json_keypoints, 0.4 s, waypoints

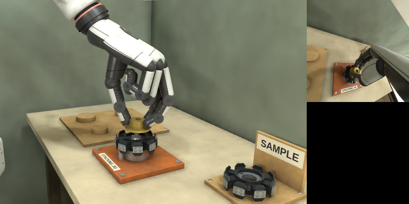R 438 193 97, 0 -1 -100, 98 -20 0, 23, tips 22 44 176, 34 87 178, 9 89 178, -14 61 80, -31 60 72. Camera 374 -414 290, 15 95 -26, 99 -15 2
{"arm": {"points": [438.0, 193.8, 217.3, 416.9, 197.4, 97.4, 458.6, 188.8, 97.3], "thumb": [21.9, 44.4, 176.3], "index": [33.5, 87.1, 178.0], "middle": [8.7, 89.2, 177.7], "ring": [-14.1, 61.2, 79.9], "little": [-31.0, 59.8, 72.4]}}

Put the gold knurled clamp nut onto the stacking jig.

{"arm": {"points": [433.0, 196.0, 207.4, 421.7, 198.4, 87.2, 448.7, 192.9, 87.7], "thumb": [22.8, 59.6, 172.2], "index": [32.8, 79.3, 175.7], "middle": [8.5, 80.4, 174.1], "ring": [-14.3, 61.4, 79.5], "little": [-30.9, 59.8, 72.8]}}
